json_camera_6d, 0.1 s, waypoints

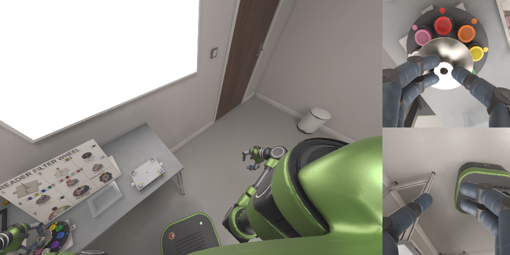R 348 221 795, -15 62 77, 48 73 -49, 32, tips 0 -25 146, 12 24 146, -12 24 146. L -693 506 580, -2 68 73, -13 -73 68, 13, tips 0 15 144, 12 -16 147, -12 -15 146. Base. Camera 1678, 0 -64 -77
{"right": {"position": [0.348, 0.221, 0.795], "rotation": [0.861, -0.297, 0.412, 0.484, 0.725, -0.489], "gripper": 0.032, "thumb": [0.000, -0.025, 0.146], "index": [0.012, 0.024, 0.146], "middle": [-0.012, 0.024, 0.146]}, "left": {"position": [-0.693, 0.506, 0.580], "rotation": [-0.992, 0.079, -0.103, -0.128, -0.726, 0.676], "gripper": 0.013, "thumb": [0.000, 0.015, 0.144], "index": [0.012, -0.016, 0.147], "middle": [-0.012, -0.015, 0.146]}, "base": [0.000, 0.000, 0.000]}

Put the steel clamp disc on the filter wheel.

{"right": {"position": [0.348, 0.222, 0.795], "rotation": [0.862, -0.300, 0.408, 0.484, 0.726, -0.489], "gripper": 0.032, "thumb": [0.000, -0.026, 0.145], "index": [0.012, 0.023, 0.146], "middle": [-0.012, 0.025, 0.146]}, "left": {"position": [-0.692, 0.514, 0.589], "rotation": [-0.991, 0.076, -0.106, -0.128, -0.724, 0.678], "gripper": 0.000, "thumb": [0.000, 0.006, 0.141], "index": [0.012, -0.008, 0.144], "middle": [-0.012, -0.007, 0.144]}, "base": [0.000, 0.000, 0.000]}
